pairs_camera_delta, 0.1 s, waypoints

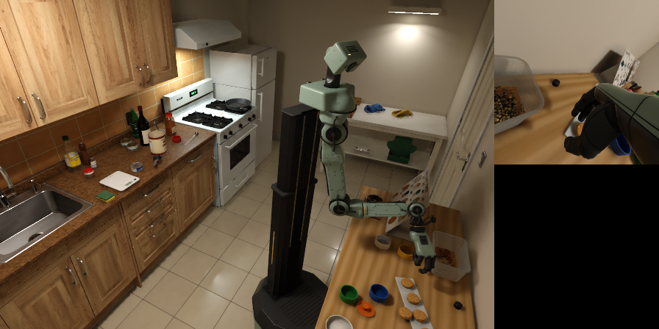R 816 471 1420, -1 86 52, 6 51 -85, 44, tips 19 25 149, 30 88 150, 8 88 150, -13 48 80. Base. Camera 2085, 1 -86 -52

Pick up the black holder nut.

position x=-1 y=-1 z=+1 rotation rx=-0.3 ry=-0.5 rz=-0.3 thumb thumb_x=+0 thumb_y=+0 thumb_z=+0 index index_x=+0 index_y=+0 index_z=-1 middle middle_x=+0 middle_y=+0 middle_z=-1 ring ring_x=+0 ring_y=+0 ring_z=+0 | base forward=+45 left=-2 turn_left=-4.2
